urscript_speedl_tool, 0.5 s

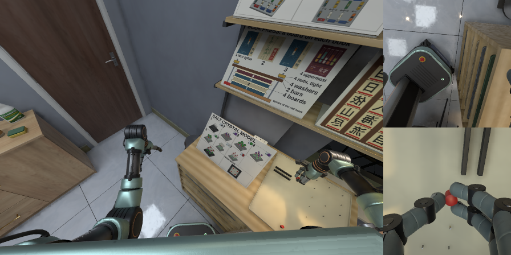R 604 733 254, 0 100 0, 61 0 80, 4, tips 0 -10 145, 12 11 147, -12 11 146. L -233 654 334, 0 100 0, 65 0 76, 126, tips 0 75 145, 12 -74 147, -12 -74 147. Base. Camera 1618, 0 76 65, 100 0 0

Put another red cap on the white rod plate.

speedl(in_tool([0.021, 0.009, -0.004, 0.00, 0.00, 0.00]), a=5) # right
rq_move(255) # right
set_thumb([0.000, 0.000, 0.000]) # right
set_index([0.000, 0.000, 0.000]) # right
set_middle([0.000, 0.000, 0.000]) # right
speedl(in_tool([0.000, 0.000, 0.000, 0.00, 0.00, 0.00]), a=5) # left
rq_move(0) # left
set_thumb([0.000, 0.000, 0.000]) # left
set_index([0.000, 0.000, 0.000]) # left
set_middle([0.000, 0.000, 0.000]) # left
set_base([0.000, 0.000, 0.000])
